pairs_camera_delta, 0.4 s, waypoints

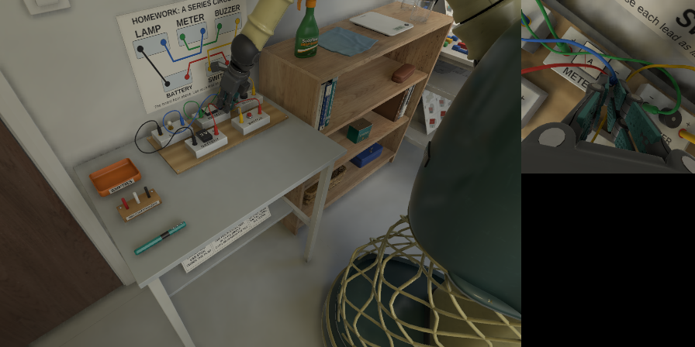R -121 -239 1046, -35 49 80, 51 -61 60, 10. Base. Camera 647, 0 -70 -72

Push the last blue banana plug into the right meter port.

position x=+0 y=+0 z=+0 rotation rx=-0.1 ry=+0.0 rz=+0.0 grip=+14 | base forward=+0 left=+0 turn_left=+0.0
